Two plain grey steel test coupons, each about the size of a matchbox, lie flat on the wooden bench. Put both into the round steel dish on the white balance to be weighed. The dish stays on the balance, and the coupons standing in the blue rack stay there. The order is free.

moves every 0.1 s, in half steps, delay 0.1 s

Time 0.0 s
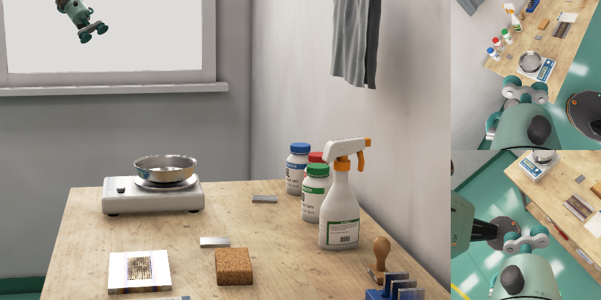C514 R371542540526582551593493463040e279499499 L416532677559567454419543459040e346477649

hold
L521504493503500497500e503500493
L556510483511498495500e518504479
L582522474519496492500
L596534469523496486500
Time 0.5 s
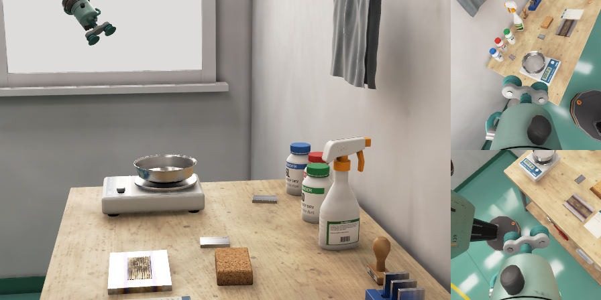C514 R371542540526582551593493463040e279499499 L426534674561568460421548462040e350478645

L599546468527494483500
L596554471529494483500e571540426
L589560475530494481500e572548423
L587566475530494481500
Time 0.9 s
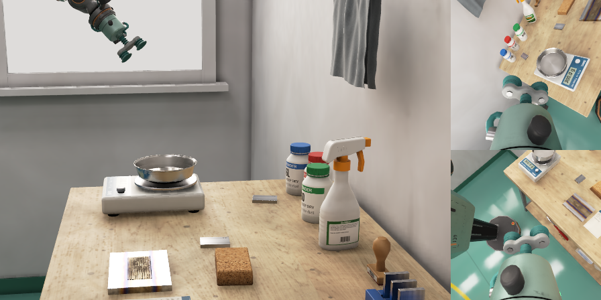C514 R371542540526582551593493463040e279500500 L447545668570567475429564471040e365485631

L586570474530496481500
L584572474530496481500
L582572474528496481500
L580574475527498483500e561582434
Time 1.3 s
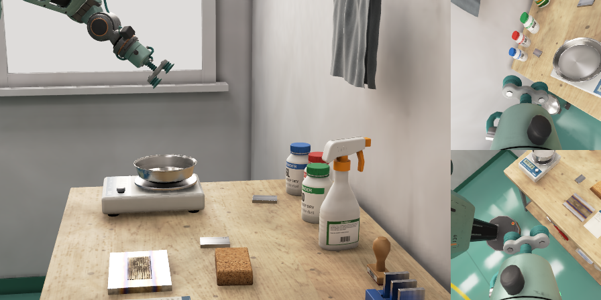C514 R372542540526582551593493463040e279499500 L465560662579561491438577484040e379498618

L580576475525500484500
L580578475523500484500
L580576475518502490500
L578576475513504493500e551580482
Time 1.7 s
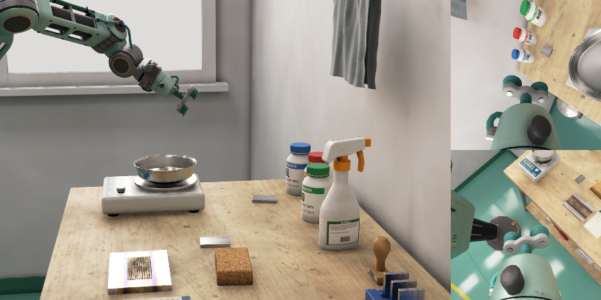C514 R372542540526582551593493463040e279499499 L482575657584554500446584498040e390516608

L579576477507506496500e552578494
L581576477506508499500
L583576476506508499500
L583574476506506499500
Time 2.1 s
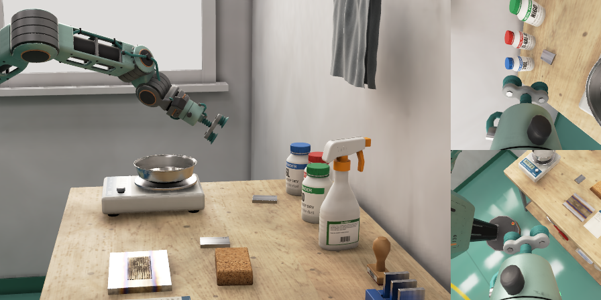C514 R372542540526582551593493463040e279499499 L500592652584554498447584505040e401531609

L582570474506506499500e544574522
L584566474506506499500e544576529
L584558474503506497500e542572537
L581548477501506498500e537566545
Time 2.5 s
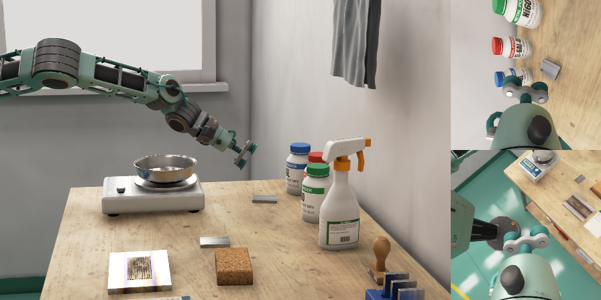C514 R372542540526582551593493463040e279499499 L518605646584553496447584510040e410546616

L556532485
L525512494
hold
hold
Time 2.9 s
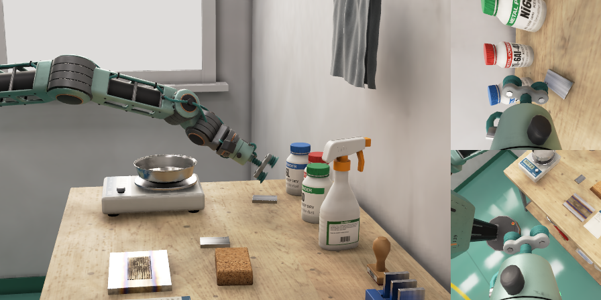C514 R372542540526582551593493463040e279500500 L525610644585553495448584511040e414552621

hold
hold
hold
L502500500
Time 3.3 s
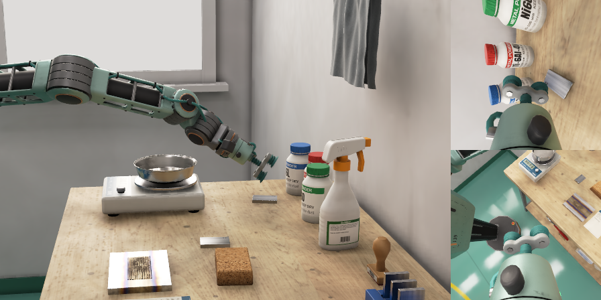C514 R372542540526582551593494463040e279500500 L525610644585553495448585511040e414552621

L500500500
hold
hold
L504502499500500502500
L514514497501500514500
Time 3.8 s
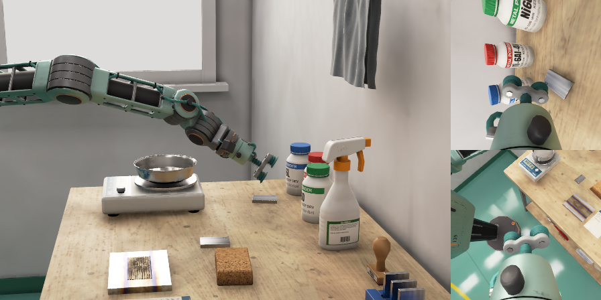C514 R372542540526582551593493463040e279500500 L525610644585553495448584512040e414553621

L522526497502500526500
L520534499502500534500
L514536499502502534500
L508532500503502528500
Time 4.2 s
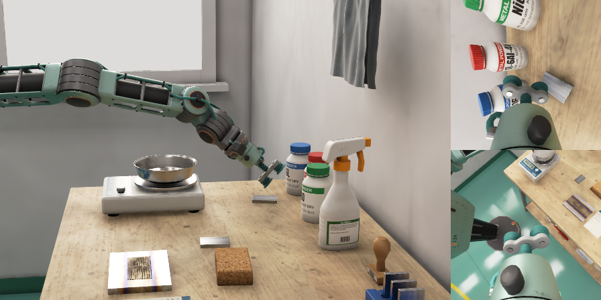C514 R372542540526582551593493463040e279500500 L529616644573569496432573512040e420558636

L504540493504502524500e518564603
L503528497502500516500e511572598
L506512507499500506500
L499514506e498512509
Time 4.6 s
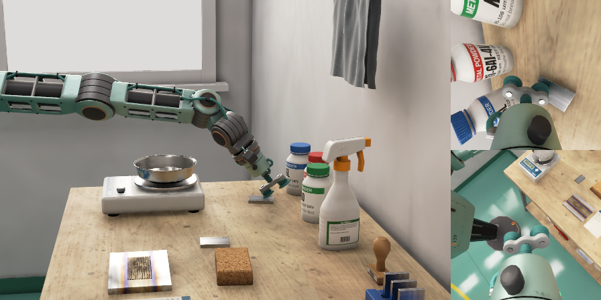C514 R372542540526582551593493463040e279499499 L531622643562579497422561514040e422571653

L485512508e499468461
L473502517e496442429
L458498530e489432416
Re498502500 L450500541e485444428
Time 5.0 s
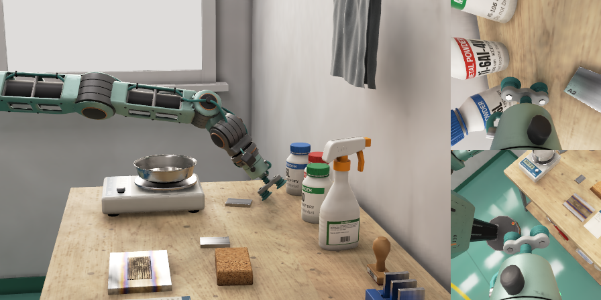C514 R371542539526582551593493463040e279499499 L527623645562578496423562514040e421561641

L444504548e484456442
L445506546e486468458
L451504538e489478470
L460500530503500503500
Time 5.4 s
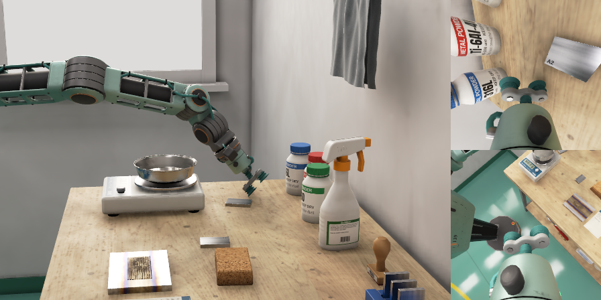C514 R372542540526582551593494463040e279499500 L517623654562578496423562514040e418553631

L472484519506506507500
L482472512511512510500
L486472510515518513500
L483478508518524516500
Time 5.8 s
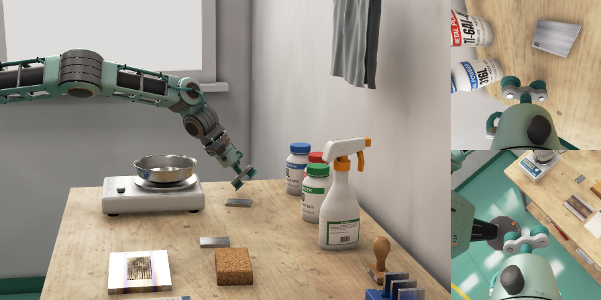C514 R372542540526582551593494463040e279499500 L511619658558581497421557522040e417549631

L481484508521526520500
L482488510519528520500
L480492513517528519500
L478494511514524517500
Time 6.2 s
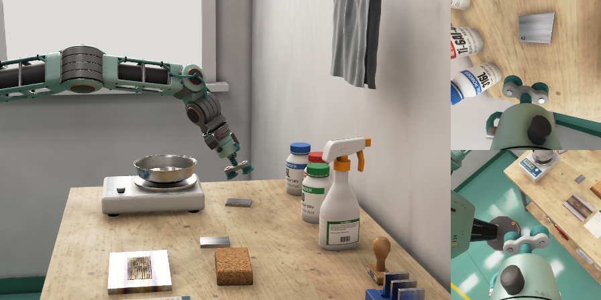C514 R371542540526582551593493463040e279499500 L507616660546589499421542544040e418548635

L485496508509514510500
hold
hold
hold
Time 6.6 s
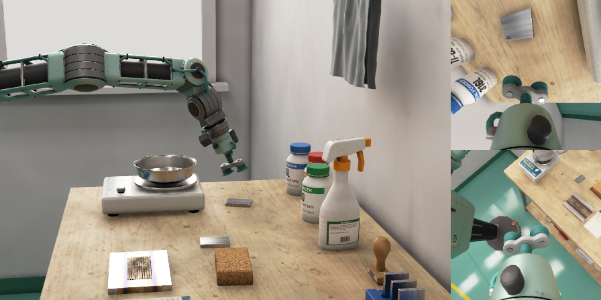C514 R371542540526582551593493463040e279499500 L505616661541591500423534554040e418548636

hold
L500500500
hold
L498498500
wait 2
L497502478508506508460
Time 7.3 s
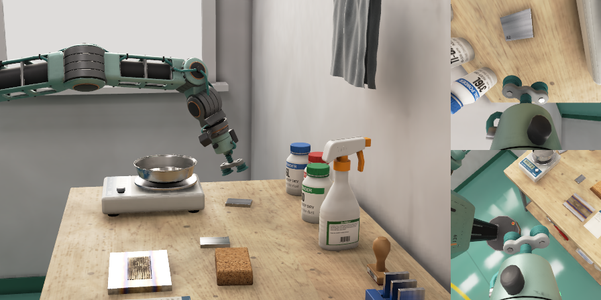C514 R372542540526582551593493463040e279499500 L505615661541591500423534553040e418548636

L496506458514512517500
L497508451518516523500
L496512458518518525500
L496516466516518523500
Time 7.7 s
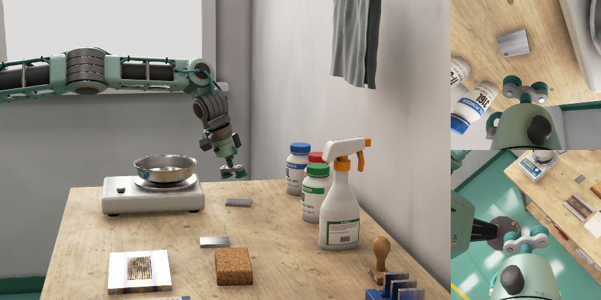C514 R371542539526582551593493463040e279499500 L504617652527596508425516565000e420552640

L497516470515516521500
L499514471515516521500
L499516471513516522500
L495526470511514522500
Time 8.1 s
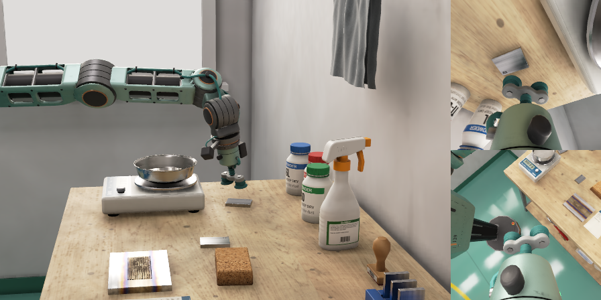C514 R372542540526582551593493463040e279499500 L504621646513598516433497574000e422561650

L494534475508510519500
L496534484505506511500
L499528494
L500516500
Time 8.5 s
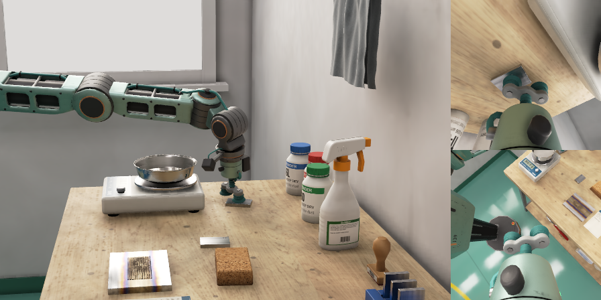C514 R372542540526582551593494463040e279499500 L503627642504598519437488577000e422568648

L500506500
hold
hold
L498482500
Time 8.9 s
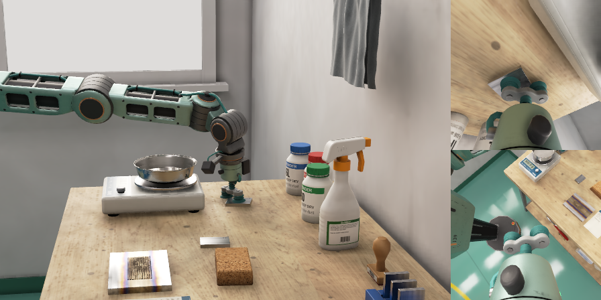C514 R371542540526582551593493463040e279499500 L503628642506598518437490577000e422568648

L496460499504498501500
L487432497505494503500
L476412495503490505500e496434493
L461404493502486508500e493418487
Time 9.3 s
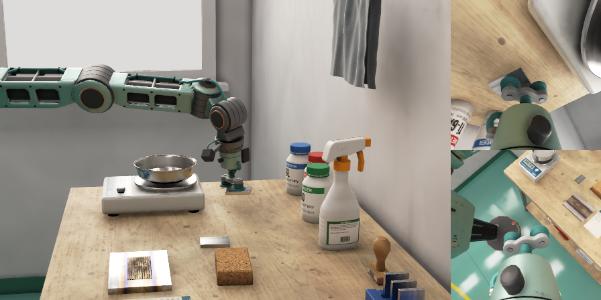C514 R372542540526582551593494463040e279499500 L502615642505598517434490575000e421557648

L448408490502484508500e482402477
L432418489504482509500e472396459
L417430487504480509500
L404446486504480509500
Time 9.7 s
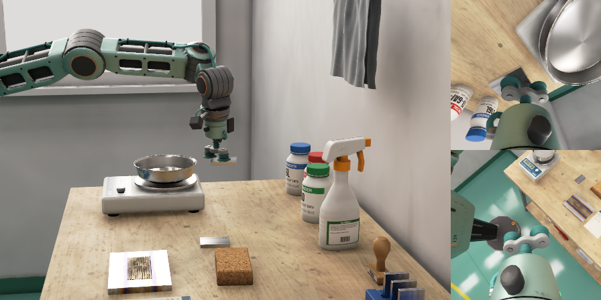C514 R372542540526582551593494463040e279500500 L489598640500599516426489566000e415535639

L397462483505480511500
L393482484505482511500
L396498485504484509500
L409514489504486509500
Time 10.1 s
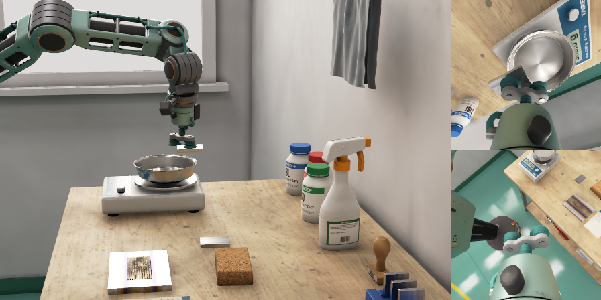C514 R371542540526582551593494463040e279499500 L468594636495599516418487556000e401521618

L428524490504490509500
L460520495504494507500
hold
L498502500
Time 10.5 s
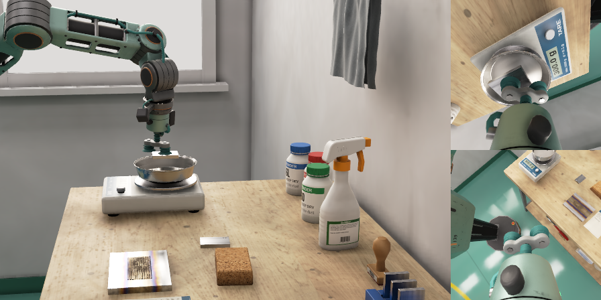C514 R371542540526582551593494463040e279499500 L458597635493598516416486552000e396521610

L498500500503500505500
hold
L498502500504500507500
L499524502502500510500e518520506
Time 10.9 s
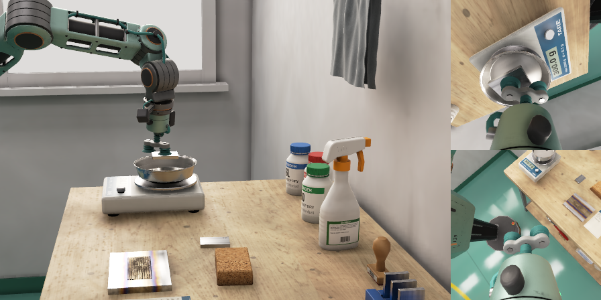C514 R371542540526582551593493463040e279499500 L458597635491598516416484552000e396521611

L501548506498500511500e524532505
L501552506
L501544504
L498530500
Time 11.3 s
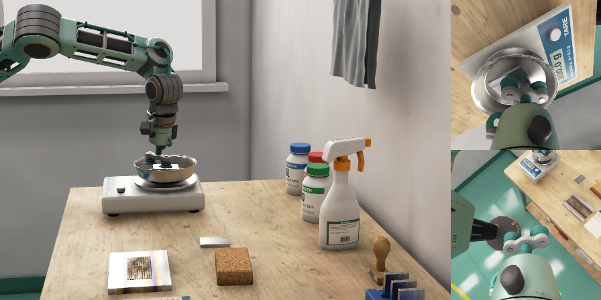C514 R372542540526582551593494463040e279499499 L459607636488598514417483552000e400527611

L496518501
hold
hold
L500504500504500507500
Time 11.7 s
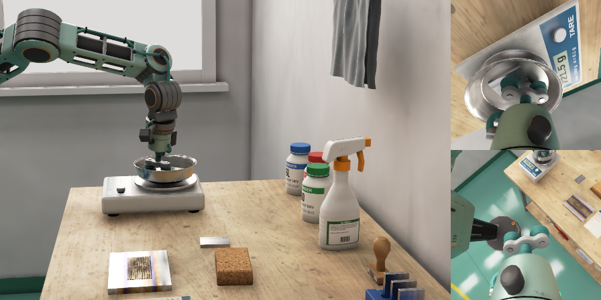C514 R371542540526582551593493463040e279499499 L458609636490599514416484552000e400528610

hold
hold
L498506500501500504530
hold
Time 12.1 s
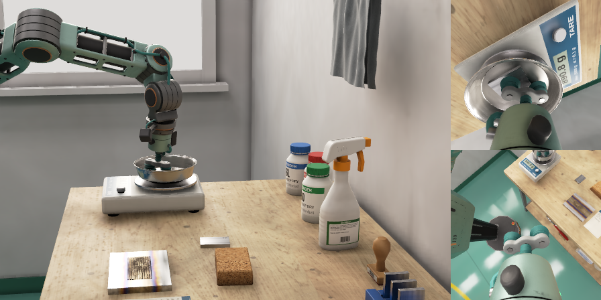C514 R371542540526582551593493463040e279499499 L458609636490599513416485552000e400528610

hold
hold
hold
L500498500
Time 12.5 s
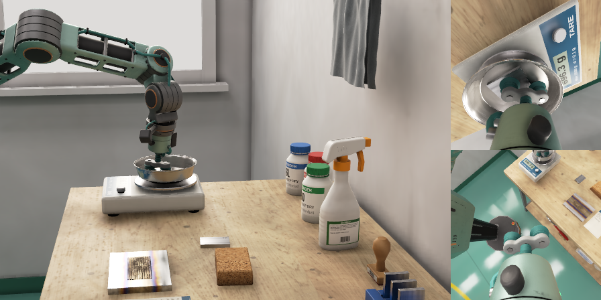C514 R371542540526582551593493463040e279499499 L458609636488598514417483552040e401528611

L502492500
L502478500500500500500
L503462495500500498500
L510442479494504491500
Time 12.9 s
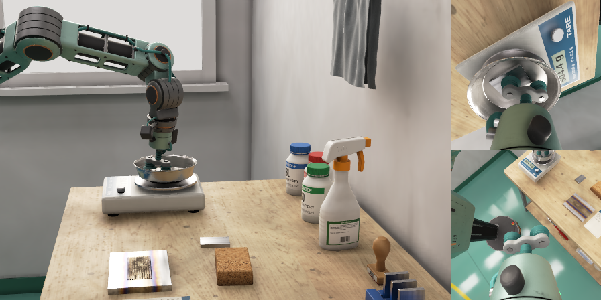C514 R372542540526582551593494463040e279499500 L459605635488598514417483552040e400525612

L519428460488508482500
L529440442484510475500
L534460428483510471500e470484476
L538480425482512469500e472500468
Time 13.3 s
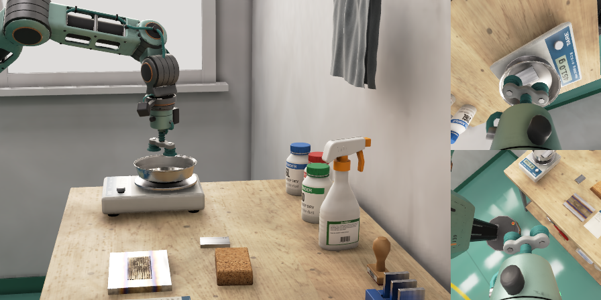C514 R371542540526582551593493463040e279499500 L464593624506600504419502559040e394518610

L538494427482512467500
L535504430482512465500
L531508433484512465500
L530512435484512465500
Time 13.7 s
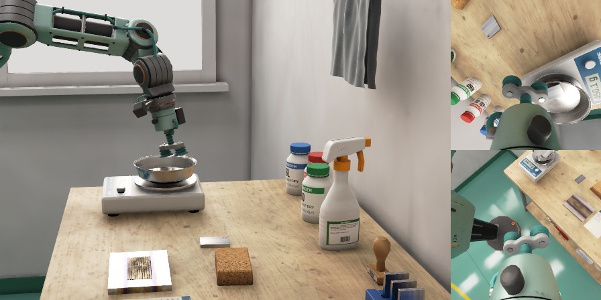C514 R372542540526582551593494463040e279499500 L472593609529595490428529564040e388520602

L530516437484512465500
L532520437485512464500
L532524435487510464500e482536459
L532528435487510464500e485536462
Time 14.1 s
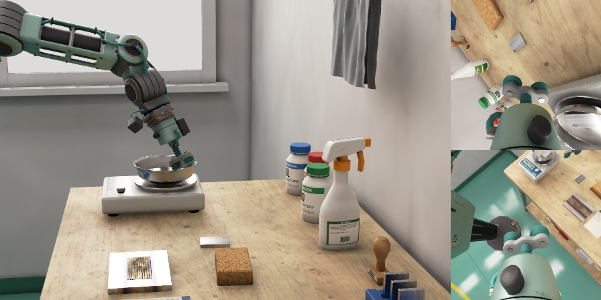C514 R372542540526582551593493463040e279499500 L479596595550583477444551565040e385525595

L532530435487510464500e493526477
L533534431487510462500e500516492
L534538428487510462500e510516500
L535542430490508465500e522520507
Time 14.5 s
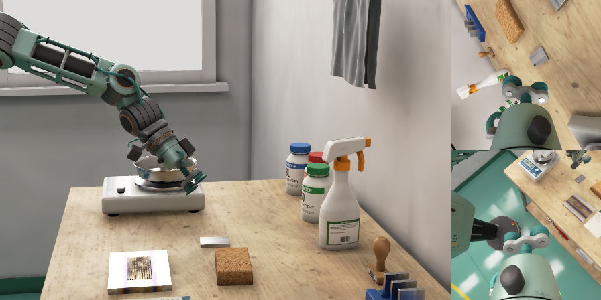C514 R371542540526582551593493463040e279499500 L486603580568565466465569563040e385529593

L530542435491504471500e529524512
L518528461494502483500e520520508
L505510486e507508503
hold
